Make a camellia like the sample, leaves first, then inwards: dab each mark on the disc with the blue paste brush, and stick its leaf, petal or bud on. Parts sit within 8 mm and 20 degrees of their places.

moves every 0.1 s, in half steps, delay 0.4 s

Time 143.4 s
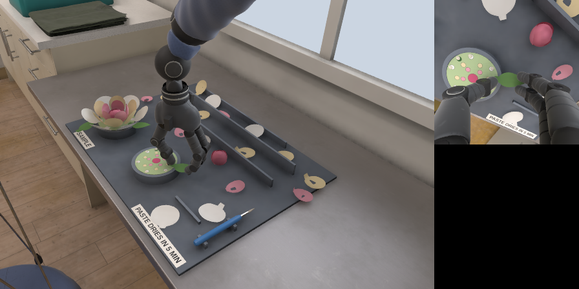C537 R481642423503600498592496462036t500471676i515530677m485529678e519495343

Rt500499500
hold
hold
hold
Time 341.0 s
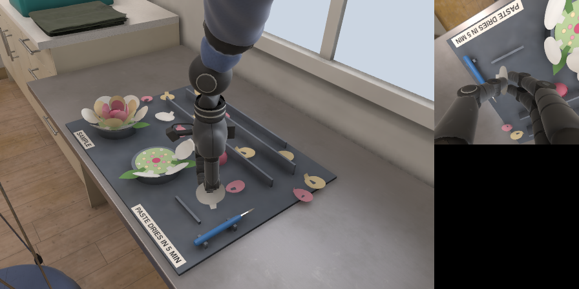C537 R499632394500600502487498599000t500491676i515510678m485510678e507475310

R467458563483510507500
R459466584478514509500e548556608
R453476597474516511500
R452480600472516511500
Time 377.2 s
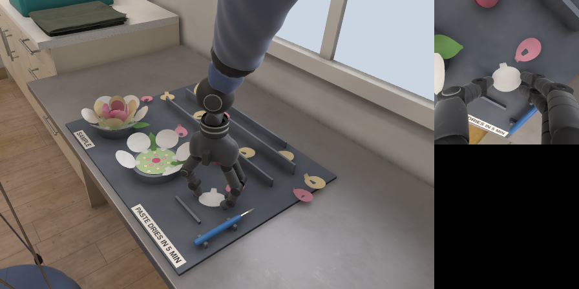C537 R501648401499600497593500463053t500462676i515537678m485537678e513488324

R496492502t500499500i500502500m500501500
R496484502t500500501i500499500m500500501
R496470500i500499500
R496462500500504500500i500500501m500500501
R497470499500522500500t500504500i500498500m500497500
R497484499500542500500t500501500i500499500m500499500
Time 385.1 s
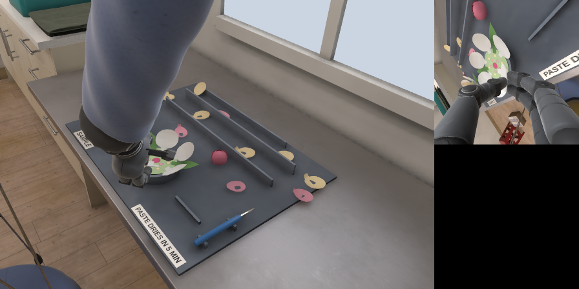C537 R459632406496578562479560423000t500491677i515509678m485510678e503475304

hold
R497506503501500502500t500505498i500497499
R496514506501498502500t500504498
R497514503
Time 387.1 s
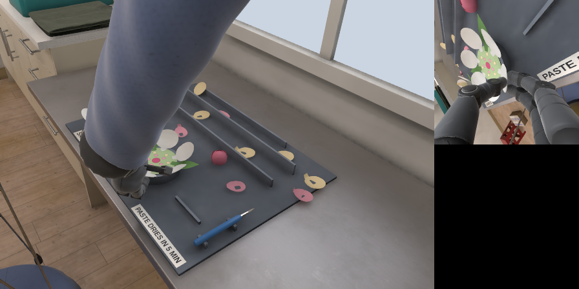C537 R457640407495577564479562424000t500490677i515510678m485510678e506483309

R498500501
hold
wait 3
Rt500502499m500498499
Rt500501500i500499500m500499500
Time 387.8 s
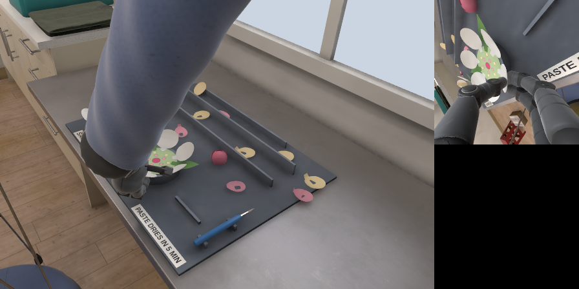C537 R458640407495577564479562424000t500490677i515510678m485510678e506483310

Rt500499500i500501500m500501500
Rt500498500i500502500m500502500
Rt500496500i500504500m500504500
Rt500495500i500505500m500505500
Rt500494500i500506500m500505500
Ri500504500
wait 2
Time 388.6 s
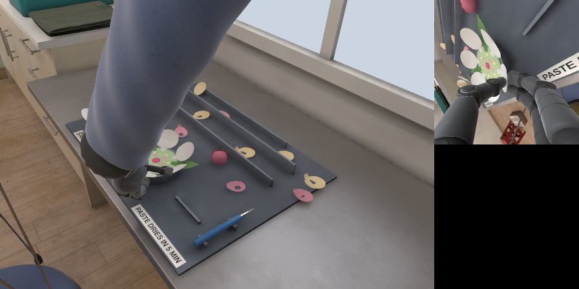C537 R458640407495577564479562424001t500488677i515511678m485512678e506483310

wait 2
R496492495t500497500i500502500m500503500
R494488490i500503500
R493484483t500497500i500503500m500504500
R492480480
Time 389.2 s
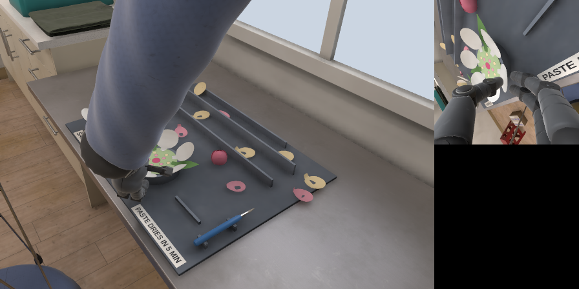C537 R458640407495577564479562424012t500482677i515517678m485517678e506483310

R491474473
R492470469499502503500
R506474472494514511500
R524478479488528522500t500499500i500501500
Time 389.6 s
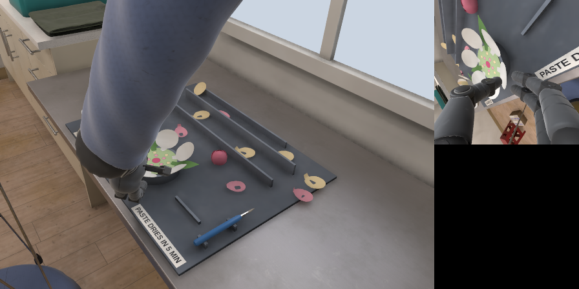C537 R457638405495577564479562424018t500479677i515520678m485520678e506481308

R534486482483540528500
R540490482481548532500
R542496481479550532500t500499499
R544498480479552532500
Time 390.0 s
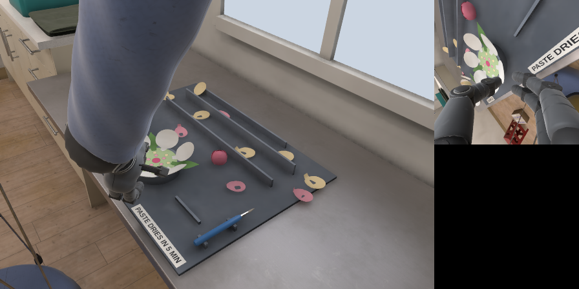C537 R458633399495578562470558424019t500478677i515520678m485521679e503474303

R543500478479552528500
R543500478478554526500i500501499m500501499
R541500479480556525500
R541500479479556524500i500501500m500501500
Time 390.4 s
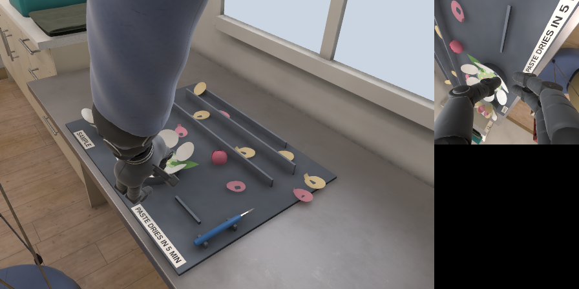C537 R467632395496586552434536434021t500477677i515521679m485521679e499466298

R542502481479556522500
R544504480478558520500t500499500
R542506481479560517500
R542506481480560515500
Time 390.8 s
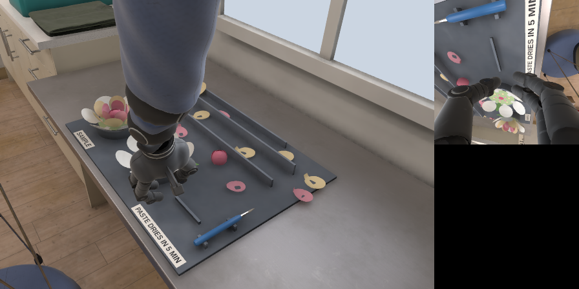C537 R476632389497592540408513463022t500477676i515522678m485522678e498463296

R543506478479562513500
R543506478479562511500t500499500i500501500m500501500
R545508477478564509500
R544508480479564506500
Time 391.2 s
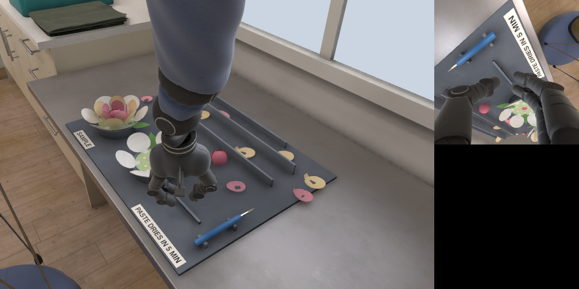C537 R485634385497596528400498498023t500476676i515522678m485522678e498463296

R540508482483558505500
R533510485484550502500
R525510488487540501500
R516508491491528499500
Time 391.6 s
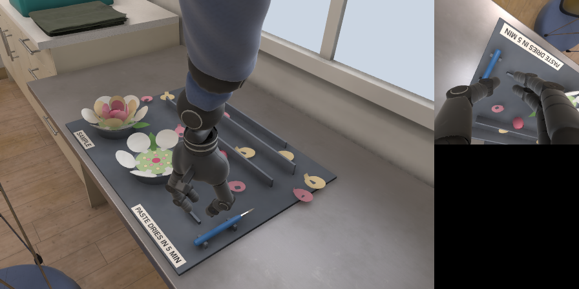C537 R496636380499599512413493549025t500475676i515523678m485523678e500465299

R508504493494516500500
R501502497496506500500
hold
R497498499
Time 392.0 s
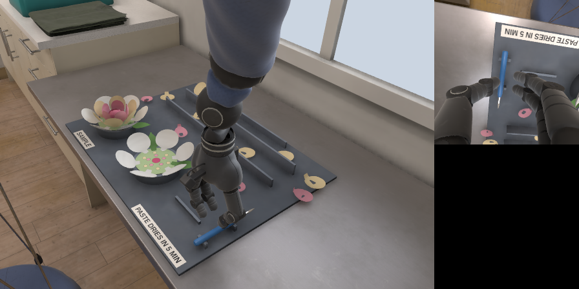C537 R502638377500600503433497574025t500475676i515523678m485523678e503469302

hold
hold
hold
R498514496
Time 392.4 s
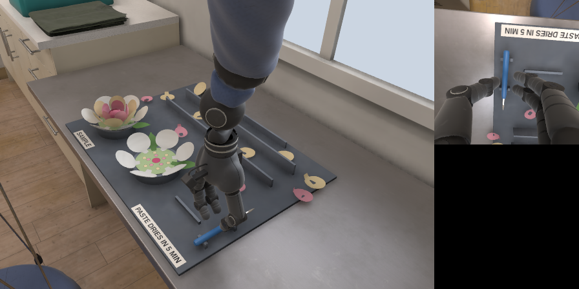C537 R504639376500600500438500579025t500475676i515523678m485523678e504470304

R499528492
R500532494
R499524498
R498516501
R497510499
hold
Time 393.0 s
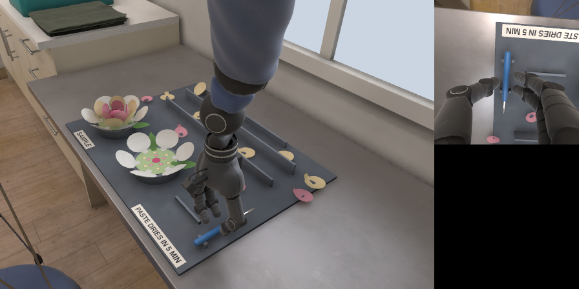C537 R504643375500600500438500579025t500475676i515523678m485523678e504472305

hold
hold
R498498501t500504500i500494500m500494500
hold
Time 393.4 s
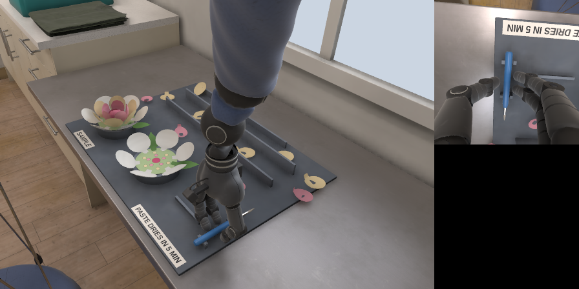C537 R504647375500600500438500579025t500475676i515523678m485523678e505474307

Rt500504500
Rt500504501i500494500m500494500
Rt500504500i500494500m500494500
Rt500505500i500499500m500498500
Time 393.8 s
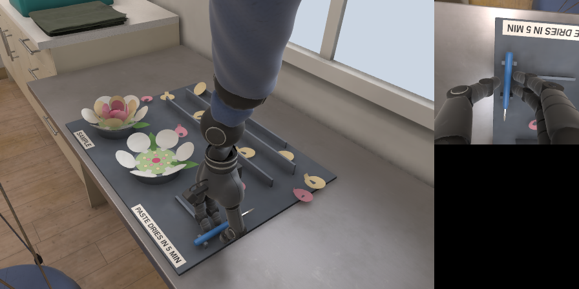C537 R504647375500600500438500579024t500476676i515522678m485522678e506475307

Rt500506500i500500499m500500499
Rt500503499i500496498m500496498
Rt500505497i500491497m500492497
Rt500508495i500488496m500489496
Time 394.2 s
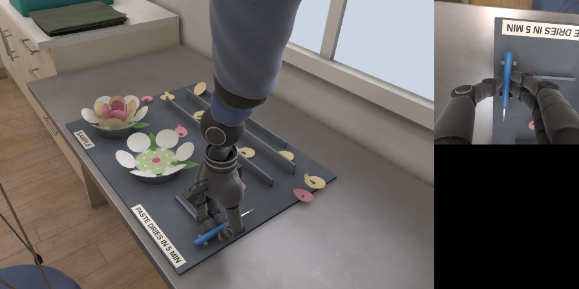C537 R504647375500600500438500579011t500482677i515516679m485516679e506475307

R497494499t500509496
R497490499i500491497m500491497
R497480499
R497470499
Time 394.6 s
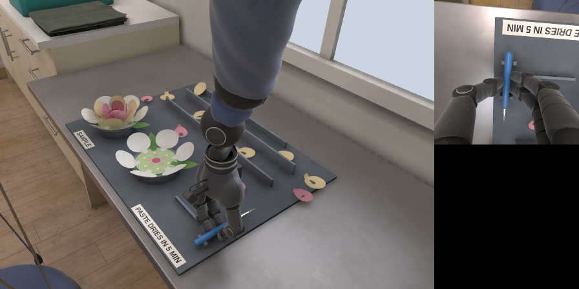C537 R504648375500600500438500579010t500483676i515515678m485515678e506475307

R497458499
R497450499
R496456502e486482476
R498476501
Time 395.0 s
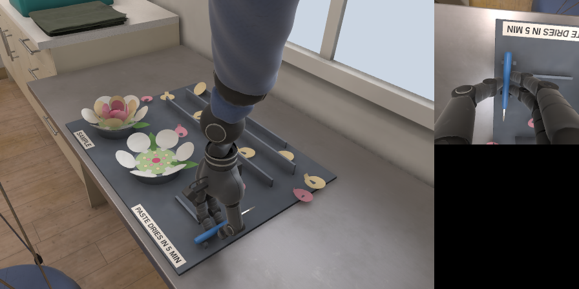C537 R504645375500600500438500579009t500483676i515514678m485514678e505474306

R498492501
hold
hold
hold
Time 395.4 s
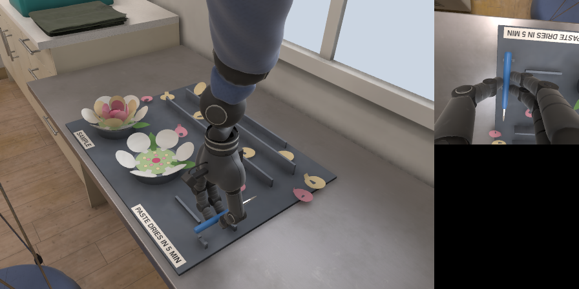C537 R504637375500600500438500579009t500483676i515514678m485514678e502469302

R478480515499504507500
R459462532496508517500
R437454552491512525500
R421456565486514534500
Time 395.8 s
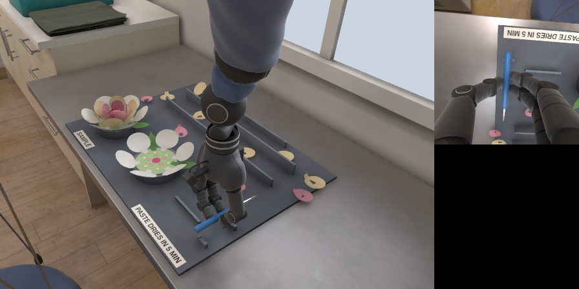C537 R504637375500600500438500579009t500483676i515514678m485514678e502469301

R413458572484514539500
R409462574482516540500
R407466573482516540500
R407468575480516541500e537554586
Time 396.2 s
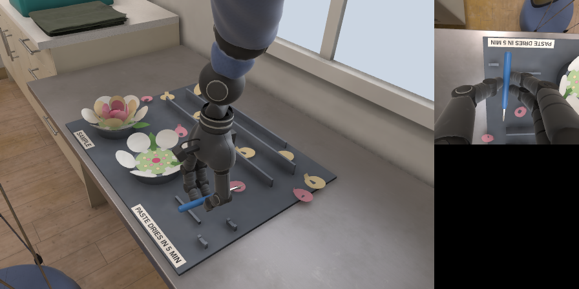C537 R494629382486599496444495583009t500483676i515514678m485514678e504470304

R407472575478516541500e537556597
R407478575477514540500e534554599
R413488568479512534500
R424494557482510531500
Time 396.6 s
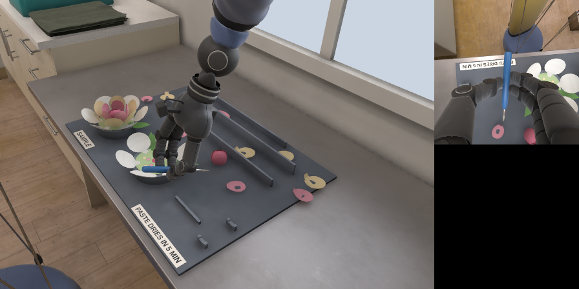C537 R475622397459590487456492589009t500483676i515514678m485514678e511481317

R443504541486508523500
R461512527491504515500
R479512513495502509500
R491506504
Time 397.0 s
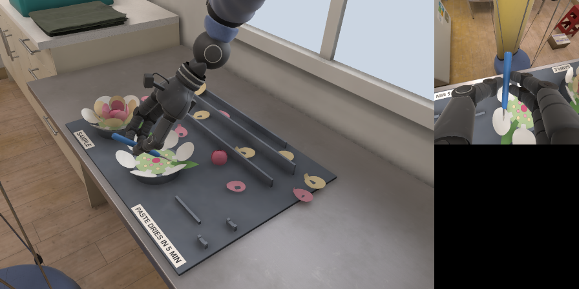C537 R457618411436575480466497594009t500483676i515514678m485514678e517492337

hold
hold
hold
R499512503
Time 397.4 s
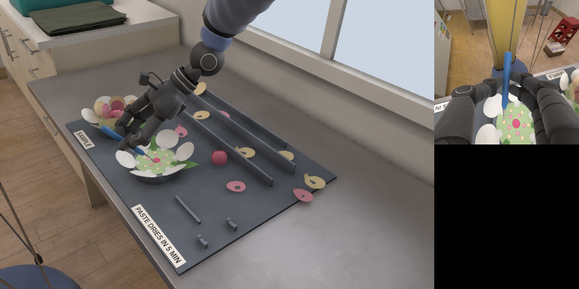C537 R450620416429566477469500595009t500483676i515514678m485514678e519499347

R501526502
R500526500
R500516500
hold
R498498501
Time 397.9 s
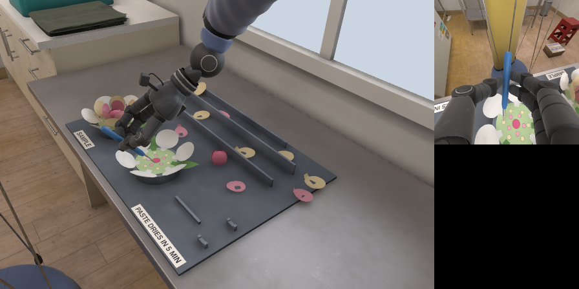C537 R450621417429566477469499595009t500483676i515514678m485514678e519500348

R505488507
R513482516
R517486521
R517494521
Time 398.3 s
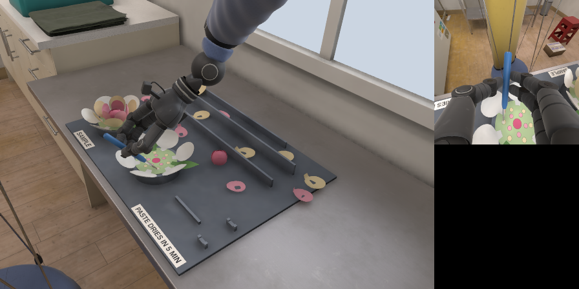C537 R450626417429566477469500595009t500483676i515514678m485514678e519503350

R515500520
R514502518
R508502510
hold
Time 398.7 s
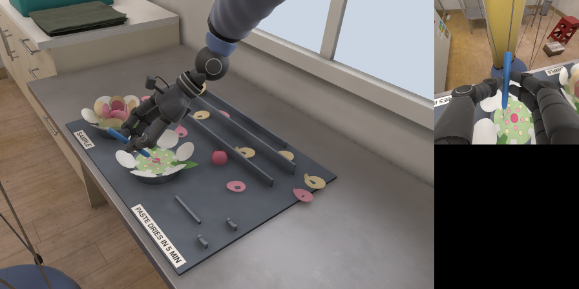C537 R452623419429566477469499595009t500483676i515514678m485514678e519502351

hold
hold
R497502499
R497508499
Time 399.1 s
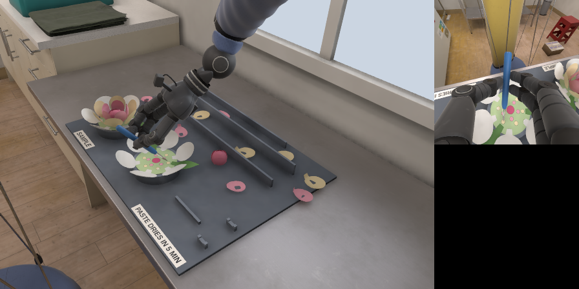C537 R456624423429566477469499595009t500483676i515514678m485514678e519503354

hold
hold
R495488509
R493482520
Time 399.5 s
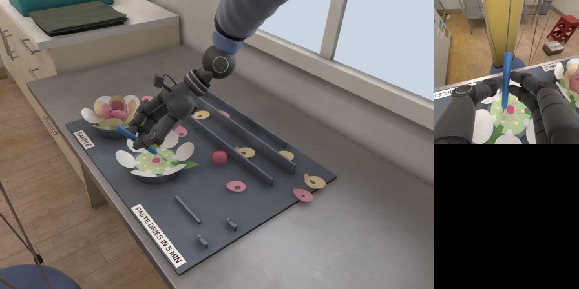C537 R456625423429566477469499595009t500483676i515514678m485514678e519503354

R492486527
R490494528
R490500528
R493502525
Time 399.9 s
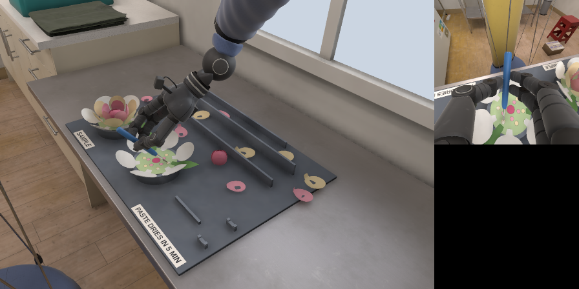C537 R456625424429566477469499595009t500483676i515514678m485514678e519504355

R495506515
R495508504e501500508
R496506500502502499500
R496498500
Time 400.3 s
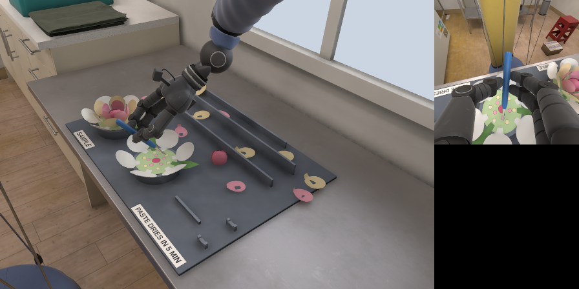C537 R455624430429566477469500595009t500483676i515514678m485514678e520505359

R487490499
R476482504
R470486506
R470492506
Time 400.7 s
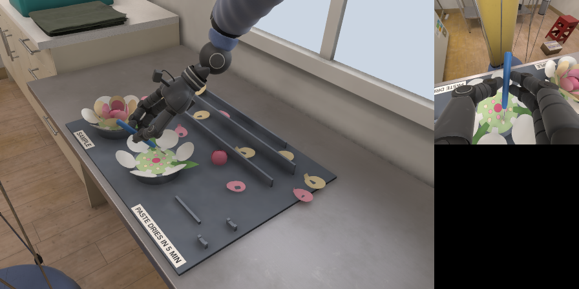C537 R454625432429566477469499595009t500483676i515514678m485514678e520506361

R470500506
R474504506
R482508503
R492508501
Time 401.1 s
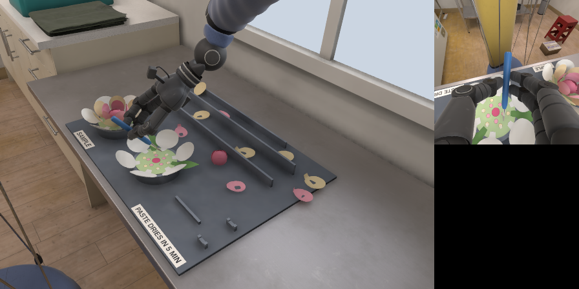C537 R450624432429567478470499595009t500483676i515514678m485514678e520506360

R497504499
R497498497
R488490492
R481484484
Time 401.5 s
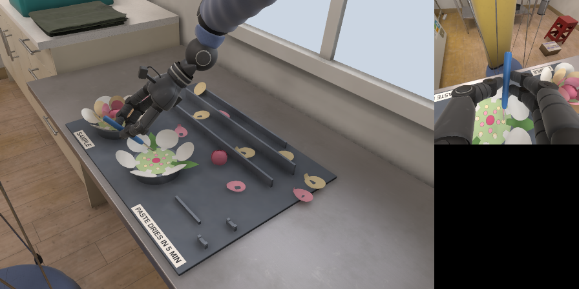C537 R446625433429567478470499595009t500483676i515514678m485514678e519508362

R477486481
R477492481
R475500482
R478504483
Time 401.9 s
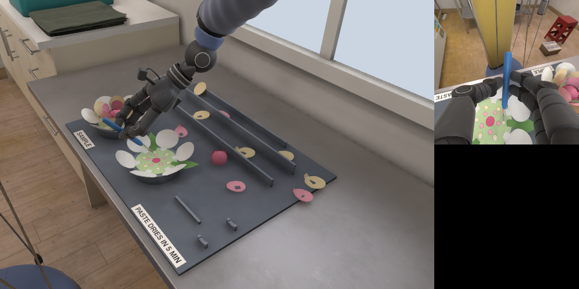C537 R445625433429566478470499595009t500483676i515514678m485514678e519508361

R485508489
R494508496
R497506499
R497498499
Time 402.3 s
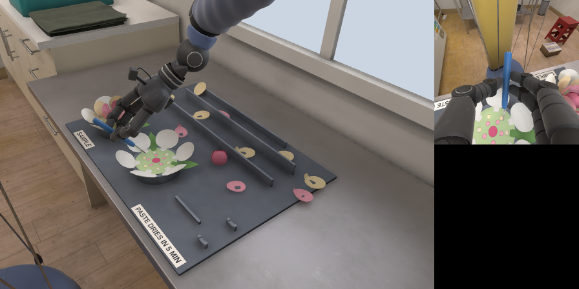C537 R441624429429567478470499595009t500483676i515514678m485514678e519507358

R500490489
R502482478
R503486471
R505494470
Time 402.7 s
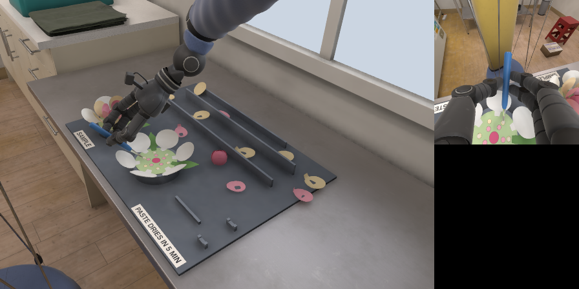C537 R439626428429566478470499595009t500483676i515514678m485514678e519508357

R506500472
R505504474
R502506484
R498508494e501500508
